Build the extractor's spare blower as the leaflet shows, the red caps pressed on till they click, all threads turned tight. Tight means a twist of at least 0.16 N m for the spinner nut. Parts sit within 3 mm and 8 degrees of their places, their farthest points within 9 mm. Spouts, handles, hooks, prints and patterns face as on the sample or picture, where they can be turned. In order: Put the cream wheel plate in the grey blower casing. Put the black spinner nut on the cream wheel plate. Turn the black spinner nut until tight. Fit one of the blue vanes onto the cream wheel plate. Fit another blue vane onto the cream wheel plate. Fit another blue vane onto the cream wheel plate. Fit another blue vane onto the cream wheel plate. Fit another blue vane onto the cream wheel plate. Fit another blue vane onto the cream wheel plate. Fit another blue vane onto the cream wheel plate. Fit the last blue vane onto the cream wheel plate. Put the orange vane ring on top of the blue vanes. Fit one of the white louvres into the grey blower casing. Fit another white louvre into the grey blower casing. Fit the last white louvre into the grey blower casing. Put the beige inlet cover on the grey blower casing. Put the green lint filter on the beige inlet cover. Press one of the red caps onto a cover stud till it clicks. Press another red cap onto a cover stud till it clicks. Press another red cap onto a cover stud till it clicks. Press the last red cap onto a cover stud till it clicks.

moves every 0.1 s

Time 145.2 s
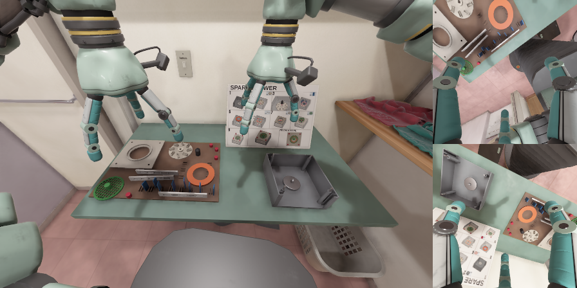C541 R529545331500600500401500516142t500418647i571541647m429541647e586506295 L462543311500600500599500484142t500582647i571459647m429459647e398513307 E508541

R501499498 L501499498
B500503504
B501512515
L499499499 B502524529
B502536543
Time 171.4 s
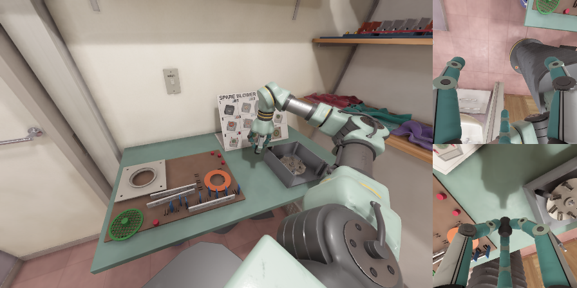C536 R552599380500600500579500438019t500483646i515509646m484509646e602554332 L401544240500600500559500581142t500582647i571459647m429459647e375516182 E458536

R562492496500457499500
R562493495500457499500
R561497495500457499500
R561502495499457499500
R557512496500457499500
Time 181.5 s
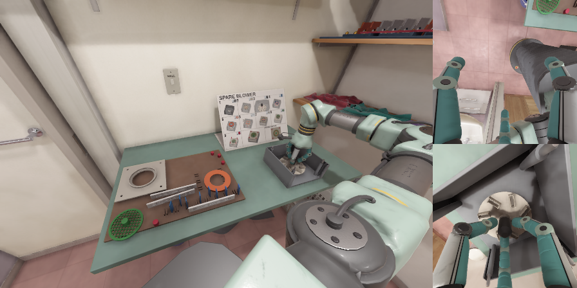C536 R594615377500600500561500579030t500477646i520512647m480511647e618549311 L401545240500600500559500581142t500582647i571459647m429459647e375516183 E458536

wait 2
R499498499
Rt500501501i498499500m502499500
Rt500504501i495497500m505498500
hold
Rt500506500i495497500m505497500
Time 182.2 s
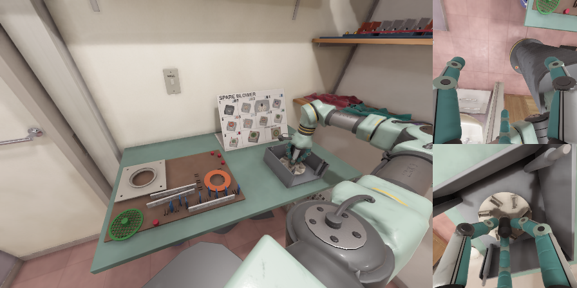C536 R594615377501600500559500581024t500480647i517510647m482510647e618549311 L401545240500600500559500581142t500582647i571459647m429459647e375516183 E458536

Rt500506499i499499499m501500499
Rt500502499i498499499m503499499
Rt500505497i492495496m509495496
Rt500509495i486492493m515491493
R500498499500501500500t500513494i483490490m518490490
R500498499500516500500i483491491m517490491
R500498499501537500500e500506501
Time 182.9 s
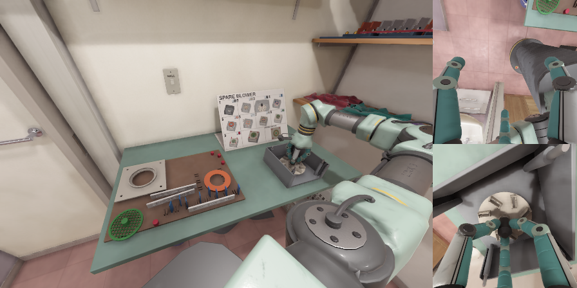C536 R594615377501600499562500578019t500483646i515508647m484509647e617549311 L401545240500600499559500581142t500582647i571459647m429459647e375516183 E458536

R500498498501554500500
R500498498501561500500
R500498498500563500500e500507501
R500498499500563500500
R500498498500563500500
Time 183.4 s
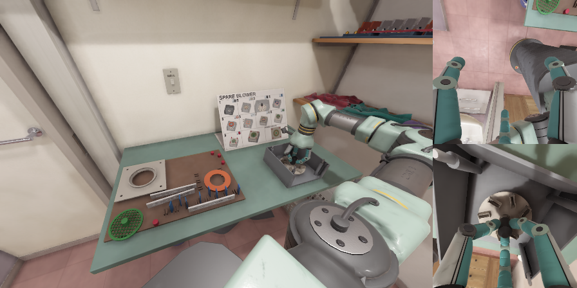C536 R594615377500600499600500500019t500483646i515509647m484509647e618551311 L401544240500600500559500581142t500582647i571459647m429459647e375516182 E458536

R500498498501563500500e501509500
R500498498501563500500
R500498498501563500500
R500498498500563501500
R499498498500563501500e499508501 Le500499501
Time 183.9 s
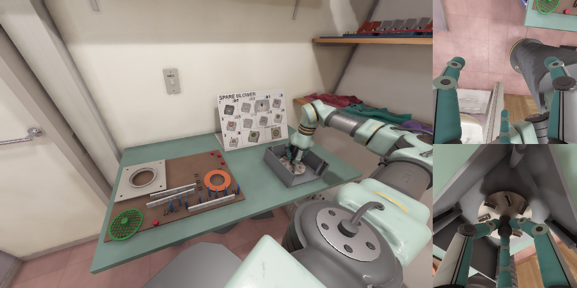C536 R594615377500600500556500417019t500483646i516508647m484509647e618554311 L401544240500600500559500581142t500582647i571459647m429459647e375516182 E458536

R499498498500563500500
R499498498500563500500
R499498498500563500500e499509500
R499498498500563500500i482493491m515490491
R499498499500563500500
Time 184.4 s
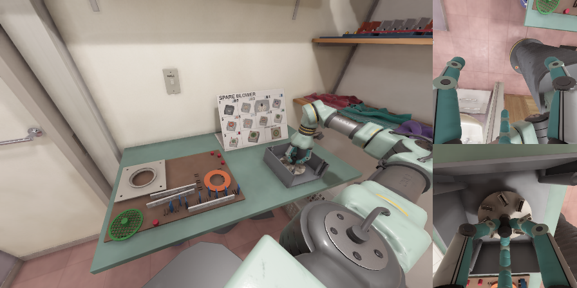C536 R594615377499600500462499408019t500483647i516508647m485509647e618558310 L401545240500600500559500581142t500582647i571459647m429459647e375516182 E458536

R499498499500563500500e499509500
R499498499501564500500
R499498499501564500500
R499498499500563500500e498509502
R499498499500563500500
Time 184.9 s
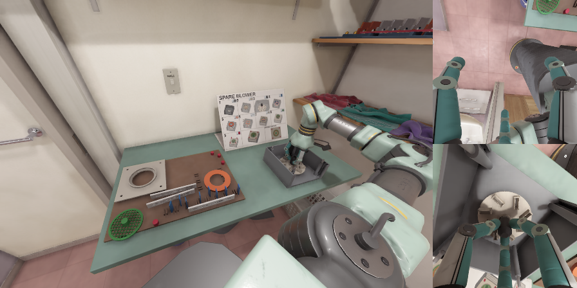C536 R594615377500600500402500481019t500483647i515509647m484509647e618562311 L401544240500600500559500581142t500582647i571459647m429459647e375516183 E458536

R499498499500563500500
R499498499501563500500e498510502
R499498499501563500500
R500498499501563500500
R500498499500563500500e497511502
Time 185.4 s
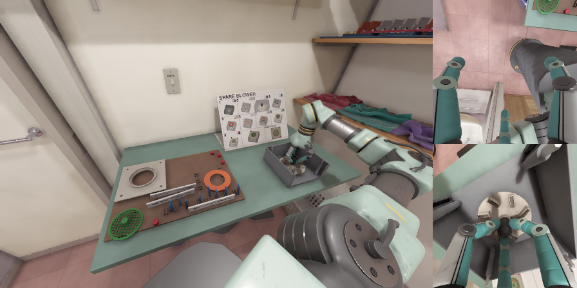C536 R594615377500600501423500564019t500482647i515509647m484509647e617566311 L401544240500600500559500581142t500582647i571459647m429459647e375516183 E458536

R500498499500562501500
R500498499500548501500
R500498499501526500500
hold
hold
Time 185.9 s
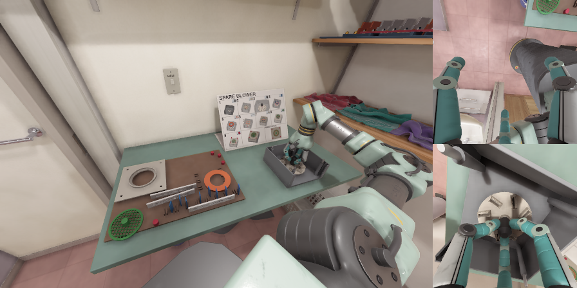C536 R594615377500600500484500599019t500483647i515509647m484509647e617569311 L401544240500600500559500581142t500582647i571459647m429459647e375516183 E458536

R500498499500500500500
Rt500511495i485493492m515492492
Rt500505498i493497497m507496497
Rt500499500i501500500m499500500
Rt500498500i501501500m498501500
Rt500497500i502502500m498501500
Rt500497500i503502500m497502500
Rt500497500
Ri503501500
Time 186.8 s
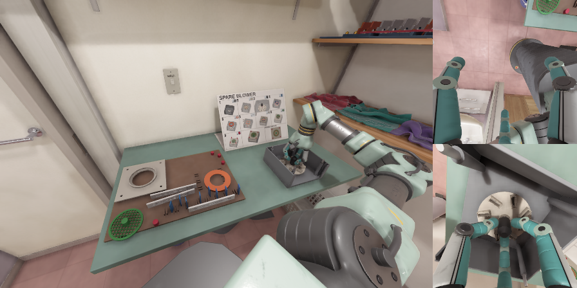C536 R594615377500600500484500599028t500478647i518511647m480511647e617569311 L401544240500600500559500581142t500582647i571459647m429459647e375516183 E458536

hold
hold
Rm501500500
R500499499500485500500
R500499499500463500500
R500498499500446500500e501491501
